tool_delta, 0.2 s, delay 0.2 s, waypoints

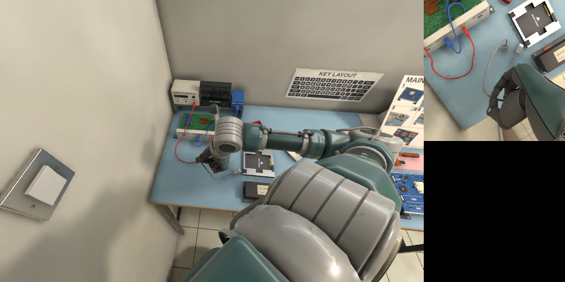R -39 574 308, -72 69 -7, 64 71 31, 0, tips 18 38 107, 19 51 109, 6 45 63, -10 43 56, -22 42 51. Base. Head -42 55. Camera 719, 0 82 57, 100 0 0

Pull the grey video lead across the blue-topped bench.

R481502579484510497501t500508496i502493495m500499501r500500500l501499501 B500500500 E503500
